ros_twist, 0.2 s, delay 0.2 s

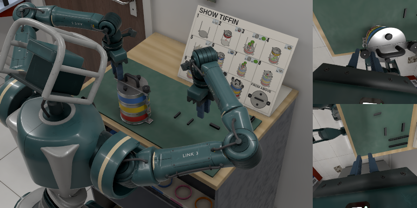R 390 -240 198, 0 0 -100, 100 -1 0, 20. L 391 132 178, 0 0 -100, -38 -92 0, 32. Base. Camera -457 -809 1177, 55 49 -68, 63 -77 -6

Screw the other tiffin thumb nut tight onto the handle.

right_twist: {linear: {x: 0.000, y: 0.000, z: 0.000}, angular: {x: 0.00, y: 0.00, z: 0.00}}
right_gripper: {position: 0.020}
left_twist: {linear: {x: 0.002, y: 0.001, z: 0.000}, angular: {x: 0.00, y: 0.00, z: 1.98}}
left_gripper: {position: 0.032}
cmd_vel: {linear: {x: 0.000, y: 0.000}, angular: {z: 0.00}}
